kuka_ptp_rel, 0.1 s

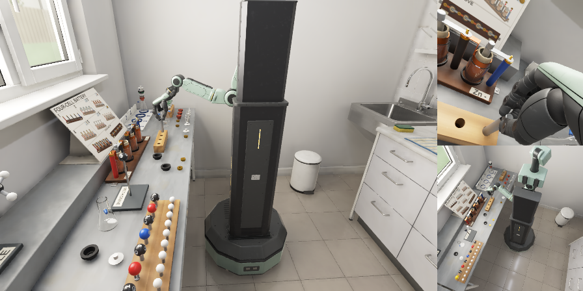R joints -76 10 100 2 -74 -2, 187 549 144, -1 -1 -100, 20 98 -1, 4, tips 20 45 148, 31 67 149, 8 70 150, -13 50 68. Torso joints 774. Base. Camera -1231 273 627, 90 -6 -44, -6 -100 1

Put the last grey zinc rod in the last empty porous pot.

PTP_REL {A1 -1.95, A2 0.19, A3 -0.41, A4 -5.50, A5 -0.86, A6 8.74}
GRIP(0.0)
